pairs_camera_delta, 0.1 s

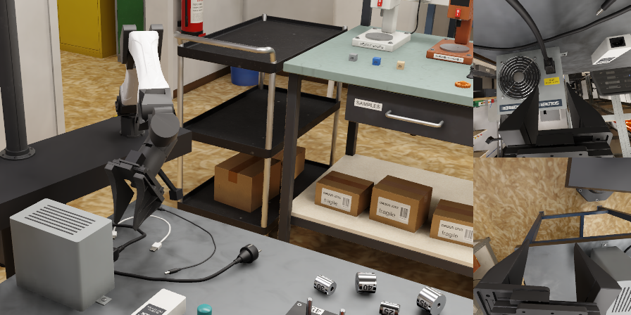R -618 102 1254, -5 91 42, 65 -29 70, 75. L -220 129 1413, -44 79 -42, 85 21 -49, 46. Camera 793, 4 -92 -40

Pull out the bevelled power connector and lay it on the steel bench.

R: position x=+0 y=+0 z=+0 | L: position x=-6 y=+17 z=-6 rotation rx=+0.2 ry=-1.2 rz=-0.4
